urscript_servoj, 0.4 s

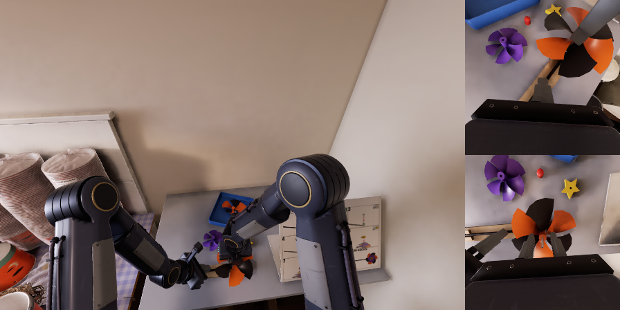R joints -31 44 -8 119 -39 25 61, 381 -53 84, 11 0 -99, 1 -100 0, 32. L joints -3 53 -3 131 -28 -25 -31, 381 55 31, 32 -48 -82, -84 -55 0, 0. Torso joints 581. Base. Camera 61 -9 793, 82 -9 -57, -11 -99 0
servoj([-0.5448, 0.7763, -0.1328, 2.0766, -0.6818, 0.4355, 1.0563]) # right
rq_move(181) # right
servoj([-0.0521, 0.9172, -0.0450, 2.2866, -0.4848, -0.4423, -0.5386]) # left
rq_move(255) # left
set_torso([0.581])
set_base([0.000, 0.000, 0.0000])

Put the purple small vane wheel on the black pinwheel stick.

servoj([-0.5113, 0.6317, -0.0327, 2.0266, -0.5810, 0.6428, 0.9415]) # right
servoj([-0.0527, 0.9210, -0.0463, 2.2829, -0.4833, -0.4379, -0.5380]) # left
set_base([0.000, 0.000, 0.0001])
